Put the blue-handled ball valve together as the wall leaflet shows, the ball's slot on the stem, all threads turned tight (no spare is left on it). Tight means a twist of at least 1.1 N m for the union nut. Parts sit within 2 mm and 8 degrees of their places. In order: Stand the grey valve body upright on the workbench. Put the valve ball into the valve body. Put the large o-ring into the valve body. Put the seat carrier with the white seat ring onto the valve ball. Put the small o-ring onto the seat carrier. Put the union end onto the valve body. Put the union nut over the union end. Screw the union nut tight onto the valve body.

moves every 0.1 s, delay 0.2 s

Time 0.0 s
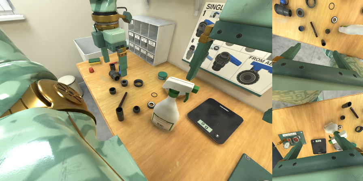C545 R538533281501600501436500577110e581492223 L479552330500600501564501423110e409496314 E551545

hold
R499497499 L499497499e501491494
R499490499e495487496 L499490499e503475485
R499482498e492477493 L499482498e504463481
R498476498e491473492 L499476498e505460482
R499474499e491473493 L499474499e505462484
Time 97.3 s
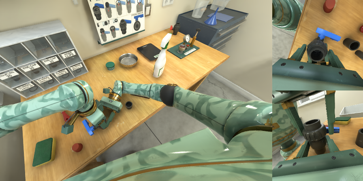C554 R457624287463517409407500538053e536587306 L456617288500600500417500556075e390571261 E483554

L500499500500444500500
L500500500500443501500e499490504
L501500499500444501500
L501499499500444500500
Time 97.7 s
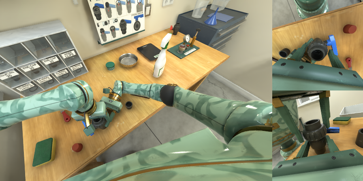C554 R457624287463517409407500538053e536587306 L456617288500600500403500474075e389565262 E483554

L500499500500444500500e498491503
L500499500500444500500
L500500499500444500500
L500500499500444500500
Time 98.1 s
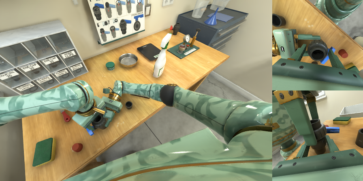C554 R457624287463517409407500538053e536587306 L456617288500600500456500410075e388561264 E483554

L500499500500444500500e500492503
L501499500500444500500
L501500500500444500500
L501499499500444500500
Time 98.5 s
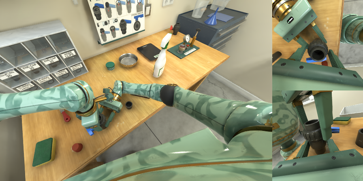C554 R457624287463517409407500538053e536587306 L456617287500600500539500408075e388557265 E483554

L500499499499448500486e500493502
L500499500499469500500
L500500500500495500500
L500500500500523500500
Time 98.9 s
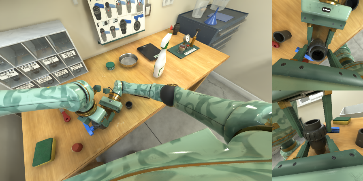C554 R456624287463516409407500538053e536587306 L456617287500600500593500462063e388552267 E483554

L500500500500543500500
L500500500500551500500
L500500500500553500500
L500500500500553500500e499513495
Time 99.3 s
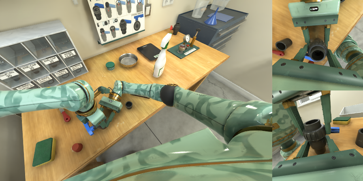C554 R457624287463516409407500538053e536587306 L456617287499600500563500422063e388554267 E483554

L500500500500553500500
L500500500500553500500
L500500500500553500500
L500500500500553499500
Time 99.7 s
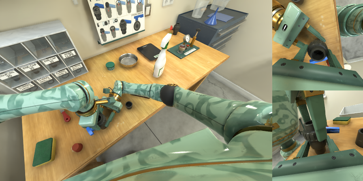C554 R457624287463516409407500538053e536587306 L456617288499600500497500400063e388558265 E483554

L500500500499553500500
L500500499500553500500
L500500499500553500500e501512495
L500500499500553500500
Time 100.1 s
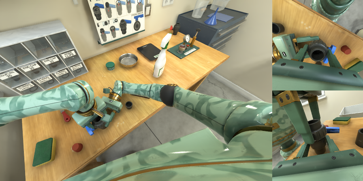C554 R456624287463516409407500538053e536587306 L456617287500600500420500440063e388563264 E483554

L500500500500553500500
L500500500500552500500
L500500500500549500500e502511496
L500500500500531500500
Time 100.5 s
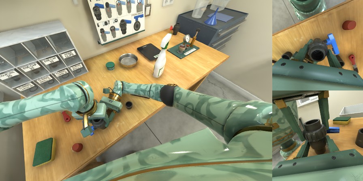C554 R456624287463517409407500538053e536587306 L457617288500600500400500506063e389566262 E483554

L500500500500511500500
hold
hold
L500500500500500500490
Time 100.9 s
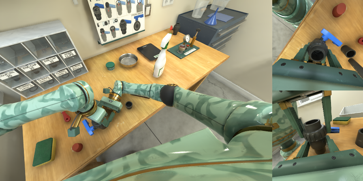C554 R456624287463517409407500538053e536587306 L457617288500600500409500542063e390569261 E483554

L500500500500500500490
L500500500500500500490
hold
L500500500500501500500
L500500500500506500500
L500500500500512500500
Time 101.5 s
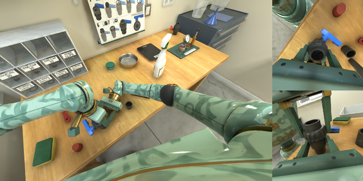C554 R456624287463517409407500538053e536587306 L457617288500600500409500542063e390569261 E483554

L500500500500515500500
L500500500500516500500
L500500500500516500500
L500500500500516500500
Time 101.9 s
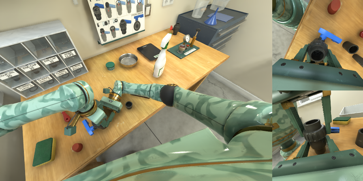C554 R456624287463517409407500538053e536587306 L457617288500600500418500558063e390570261 E483554

L499500500500516500500
L499500500500516500500
L500500500500516500500
L500500500500516500500
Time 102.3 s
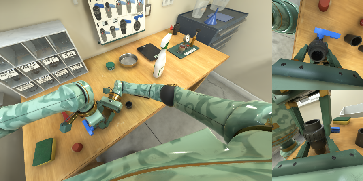C554 R456624287462517409408500538053e536587306 L456617288500600500434500575063e390571261 E483554

L500500500500517500500
L500500499500518500500e502507497
L500500499500515500500
R500500499500500500500 L500500500500496500500
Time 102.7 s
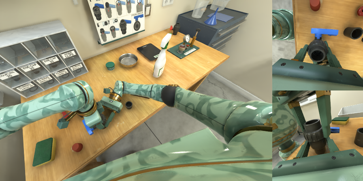C554 R456624287460516410409500540054e537588306 L456617288500600500451500587063e390572260 E483554

hold
hold
hold
hold
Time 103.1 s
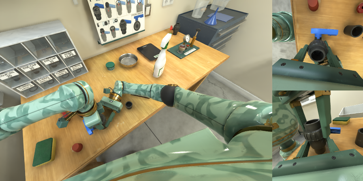C554 R457624287462516409408500539053e536588306 L457617287500600500453500588063e391573260 E483554

L499500501500506500500
L499500501500515500500
R500500499500500500500 L501500500500514500500
hold
R501499499
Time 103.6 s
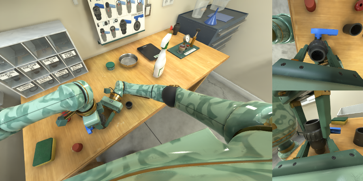C554 R456624288458516411410500543053e539589305 L456617288500600500463500593063e391573260 E483554

hold
hold
L501500499500512500500
L501500499500521500500
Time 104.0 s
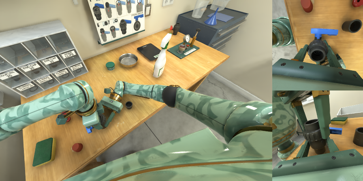C554 R456624287458516411409500542053e538589305 L456617288499600500465500594063e391573260 E483554

L501500499500516499500
L501500498500509499500
hold
hold
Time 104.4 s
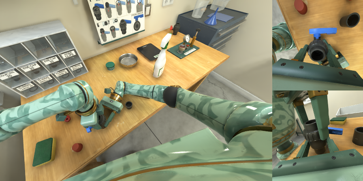C554 R456624288456517412410500544053e540589305 L456617288500600500479500598063e391574259 E483554

hold
R500500500500500500500
hold
hold
hold
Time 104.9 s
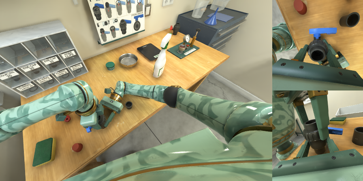C554 R456624288455517412411500545053e541590305 L456617288500600500481500598063e391574259 E483554

R500500500500498500525 L501500498500503500519
hold
hold
hold
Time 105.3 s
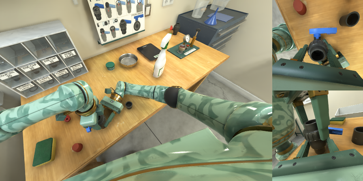C554 R456625288455517412411500546071e540590305 L456617288500600500483500598082e391574259 E483554

R505498504500496500500 L500493500500501500500
R513495520500495500500 L500476500
R518490533 L500463500
R519483536500499500500 L501458500
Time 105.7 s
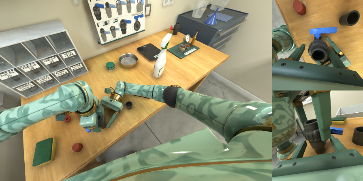C554 R457624290459516410409500542078e538587307 L456615288500600500484500599082e390571261 E483554

R518477533 L501457499
R515471529 L500457499
R511473522 L500464499
R506484511 L501481499
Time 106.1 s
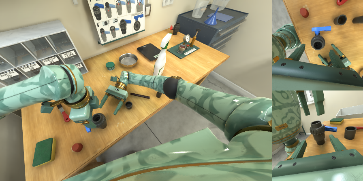C554 R464617303460516410409500541078e539581312 L456599288500600501484499599082e389558266 E483554

L500495499
hold
hold
hold
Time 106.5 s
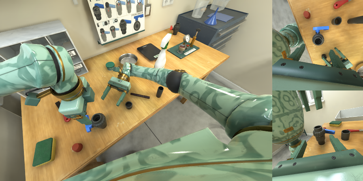C554 R467610309460516410409500541078e541577315 L456590288500600500484500599082e388549268 E483554

hold
hold
hold
hold
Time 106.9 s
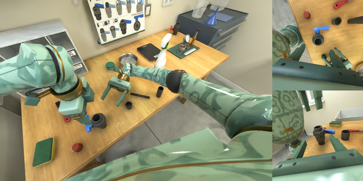C554 R467610309460516410409500541078e541577315 L456590288500600500484500599082e388549268 E483554

hold
hold
hold
hold
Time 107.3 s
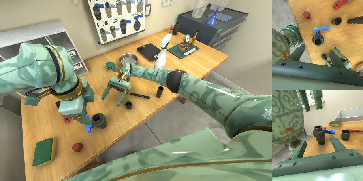C554 R467610309460516410409500541078e541577315 L456590288500600500484500599082e388549268 E483554

done
